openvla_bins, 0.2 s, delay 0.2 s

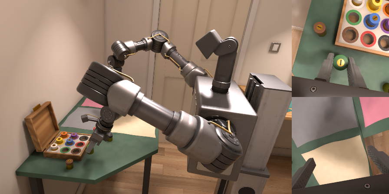R -182 -10 1225, -7 91 40, 20 -38 90, 110. L -243 220 892, -52 77 37, 8 -39 92, 28. Base. Camera 642, 7 -91 -40

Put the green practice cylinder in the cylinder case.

128 128 128 128 128 128 255 108 125 132 128 128 128 1 128 128 128
